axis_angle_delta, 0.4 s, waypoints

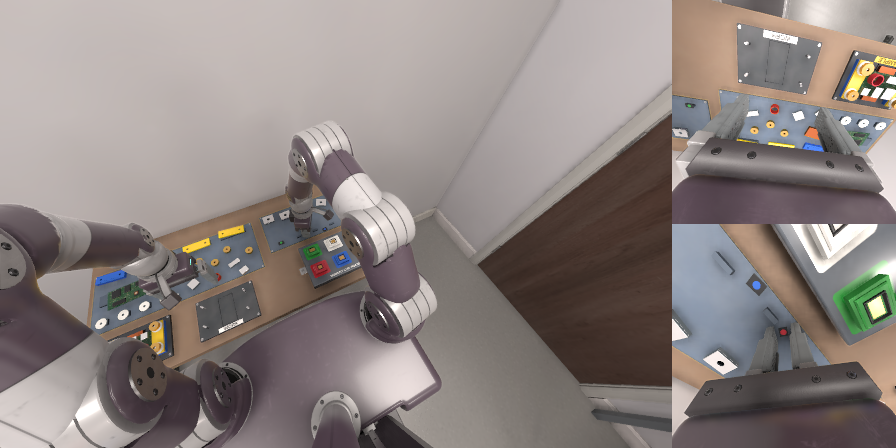R 453 -124 16, 0 0 -100, -88 47 0, 21. L 332 219 164, 0 0 -100, 0 100 0, 94. Base. Camera 6 -30 743, 49 -24 -84, -43 -90 0

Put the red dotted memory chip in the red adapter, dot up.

right position: 0.0 0.0 0.0; rotation: -1.00 0.08 -0.05 0.4; gripper: 0.8
left position: 0.1 0.0 0.0; rotation: -0.66 0.75 0.03 0.2
base: 0.0 0.0 0.0
